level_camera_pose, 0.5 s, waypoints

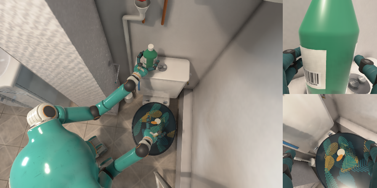R 92 1107 169, 38 65 65, 64 33 -70, 126, tips 0 -75 146, 12 74 147, -12 74 147. L 54 951 577, 53 6 84, 85 1 -53, 92, tips 0 55 145, 12 -54 147, -12 -54 147. Camera 1823, 0 94 33, 100 0 0
R523777292538565565564533430126t500500500i500500500m500500500 L513738394553506584585501447092t500500500i500500500m500500500

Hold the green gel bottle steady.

L513738400516499599599501484093i500499500m500499500
